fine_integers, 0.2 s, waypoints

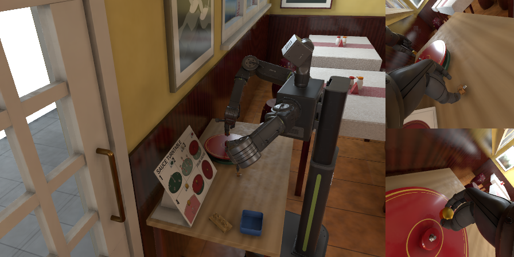R 434 -32 112, 1 -1 -100, 45 -89 1, 25, tips 13 20 104, 20 58 105, 4 57 105, -8 34 49, -18 34 44. L 269 192 63, 0 0 -100, -23 97 0, 24, tips 12 -14 105, 13 -65 105, 5 -37 62, -8 -34 56, -18 -33 50. Base. Camera -182 1426 994, 44 -76 -47, -87 -49 -3
43404,-3224,11150,30491,7241,90,2475,1294,2005,10436,1995,5759,10529,444,5722,10474,-803,3354,4850,-1777,3364,4392,26926,19236,6321,3576,-31201,-37,2435,1228,-1387,10480,1308,-6473,10511,529,-3691,6195,-814,-3408,5553,-1829,-3300,4995,0,0,0

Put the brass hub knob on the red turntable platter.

41259,205,11088,30113,8964,64,992,1407,3594,10016,1882,4992,10358,448,5079,10231,-803,3452,4755,-1776,3458,4294,26915,19214,6328,3573,-31210,-34,2437,1235,-1377,10481,1311,-6476,10510,530,-3692,6205,-816,-3419,5555,-1802,-3309,4933,4,-10,-2
